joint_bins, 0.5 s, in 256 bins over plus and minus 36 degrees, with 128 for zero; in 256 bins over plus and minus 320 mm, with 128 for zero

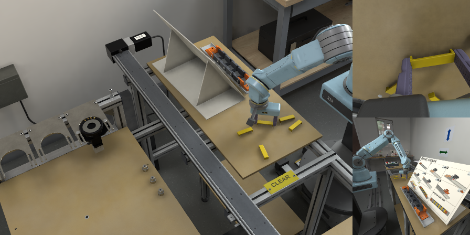R joints -18 52 -45 118 52 46 50, 492 -111 15, 0 1 -100, -74 68 1, 58. Torso joints 521. Base. Camera 1260 767 1272, -30 -62 -73, -86 50 -7

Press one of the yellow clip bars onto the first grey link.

126 110 116 130 101 138 128 171 128 128 128 128
